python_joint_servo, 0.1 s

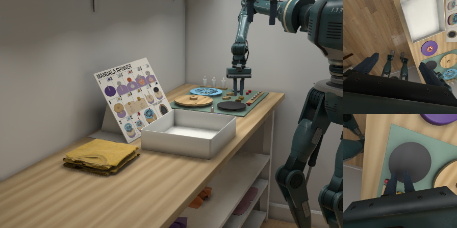R joints 2 98 -46 128 -110 47 -24, 251 -378 82, 3 8 -100, 91 -42 0, 19. L joints 128 10 -110 62 -51 97 -132, 507 51 478, 0 0 -100, 0 -100 0, 110. Torso joints 446. Base. Camera 1766 1499 668, -50 -82 -28, -86 52 0
right.servo_j([0.041, 1.717, -0.798, 2.240, -1.923, 0.817, -0.420])
right.gripper.move(0.019)
left.servo_j([2.233, 0.166, -1.925, 1.083, -0.896, 1.697, -2.300])
left.gripper.move(0.110)
torso.move(0.446)
base.move(0.000, 0.000, 0.000)

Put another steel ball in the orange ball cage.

right.servo_j([-0.017, 1.903, -0.966, 2.276, -1.935, 0.531, -0.555])
left.servo_j([2.233, 0.165, -1.925, 1.083, -0.897, 1.697, -2.300])
